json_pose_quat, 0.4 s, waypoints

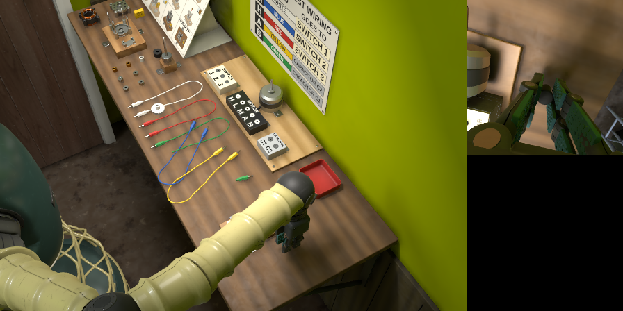R 769 -360 51, 0 0 -100, 18 -98 0, 17. Camera 473 -914 1246, 17 57 -80, 95 -31 -2
{"arm": {"position": [0.769, -0.360, 0.051], "rotation": [0.002, 0.996, 0.093, -0.002], "gripper": 0.017}}

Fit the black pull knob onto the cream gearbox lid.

{"arm": {"position": [0.719, -0.307, 0.111], "rotation": [0.002, 0.996, 0.093, -0.004], "gripper": 0.000}}
